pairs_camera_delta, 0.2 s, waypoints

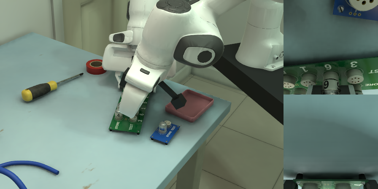R -12 -23 1119, -11 99 11, 99 12 -10, 74. L -15 26 1009, -29 75 59, -33 50 -80, 18. Camera 595, 4 -85 -53

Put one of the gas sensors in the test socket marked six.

R: position x=+0 y=+0 z=+0 rotation rx=+0.1 ry=+0.0 rz=-0.1 grip=+6 | L: position x=+1 y=+2 z=+1 rotation rx=-0.2 ry=+0.3 rz=-0.3 grip=+15
